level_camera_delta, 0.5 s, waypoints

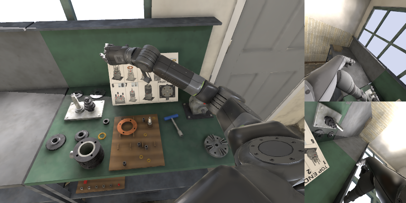R -167 296 605, -30 5 95, -93 20 -31, 72, tips 15 -12 123, 15 105 124, 6 44 74, -10 40 66, -21 39 60. L -453 41 -33, 7 43 90, 100 3 -9, 96, tips 15 12 123, 21 -106 124, 4 -106 125, -13 -107 122, -28 -104 102. Base. Head -34 45. Camera 1473, 0 71 70, 100 0 0

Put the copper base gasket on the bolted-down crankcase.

R505638447437499480500t500500500i500500501m500500501r500501500l501500500 L500500500 B500500500 E500500
